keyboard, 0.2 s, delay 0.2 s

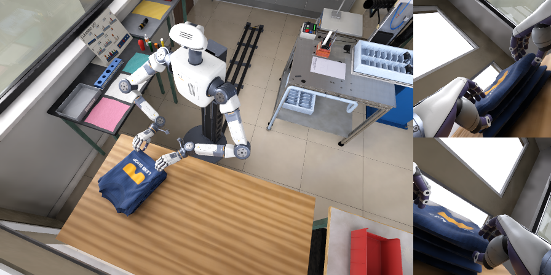R -440 1241 582, -39 64 -66, -47 -76 -45, 37, tips 15 21 124, 21 73 126, 4 73 125, -13 73 122, -28 76 109. L -299 1244 464, -60 68 -43, 64 72 25, 39, tips 15 -19 124, 21 -73 125, 4 -73 125, -13 -73 122, -28 -75 109. Base. Camera 1333, -1 88 48, 100 1 0

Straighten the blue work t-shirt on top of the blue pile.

R> d5 r2 w6 z3 thumb 0 -1 0 index 0 1 0 middle 0 1 0 ring 0 1 0 L> d5 r2 w7 x1
